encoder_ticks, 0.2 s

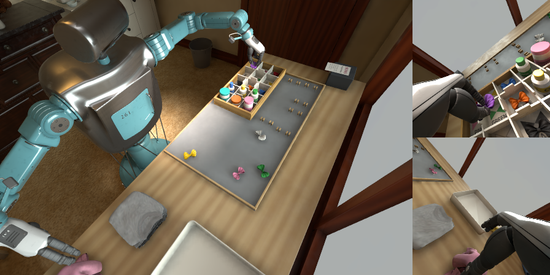R joints 12 64 47 122 81 -102 6, 417 -458 212, 0 0 -100, 99 17 0, 96, tips 15 -12 123, 21 106 124, 4 106 125. L joints 128 108 -101 104 82 -64 7, 434 588 134, 0 -1 -100, -98 -18 0, 0, tips 15 -37 124, 16 -57 125, 6 -45 63. Torso joints 155. Base. Camera 803 -276 763, -39 44 -81, 81 59 -7
2188,2781,2587,3434,2974,891,2112,96,15,-12,123,21,106,124,4,106,125,3500,3281,897,3230,2978,1322,2127,0,15,-37,124,16,-57,125,6,-45,63,155,0,0,2048

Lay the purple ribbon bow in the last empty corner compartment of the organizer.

2188,2782,2587,3435,2974,892,2112,96,15,-12,123,21,106,124,4,106,125,3495,3290,909,3083,3089,1320,1890,1,16,-48,120,17,-47,122,6,-45,63,155,0,0,2048
